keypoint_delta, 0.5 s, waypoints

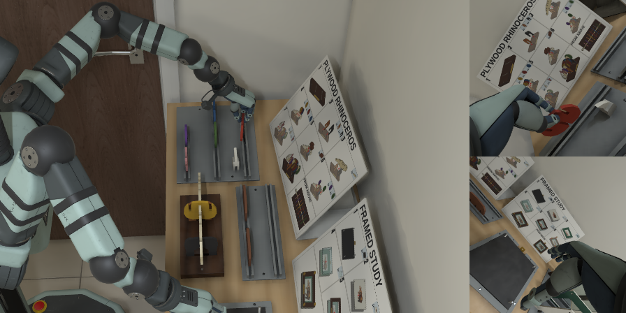R -63 1263 658, 0 100 0, 100 0 7, 81, tips 13 -10 103, 18 89 104, 3 90 105, -11 90 102. L 39 1399 1335, 2 100 0, -100 2 2, 0, tips 13 -30 104, 14 -45 106, 5 -37 58, -8 -35 51. Base. Camera 1522, 1 76 65, 100 -1 0

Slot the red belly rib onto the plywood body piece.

R500500500500500500500500500 L449440370506500510498500487t501494498i501506498m500500500r500500500 B500500500
